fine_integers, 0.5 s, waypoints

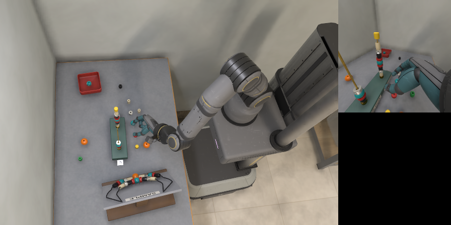R 477 5 857, 67 -6 -74, -9 -100 0, 16, tips 13 20 105, 13 60 106, 5 37 62. Base. Camera 570 431 1959, -19 -38 -90, -97 22 11
47731,490,85710,29010,-1305,11129,1602,1281,1952,10479,1304,5954,10562,542,3674,6174,0,0,0

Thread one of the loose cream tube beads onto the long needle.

43171,-9710,81619,27820,-4845,10746,1629,1264,1968,10479,1300,5938,10558,563,3670,6245,16,8,1
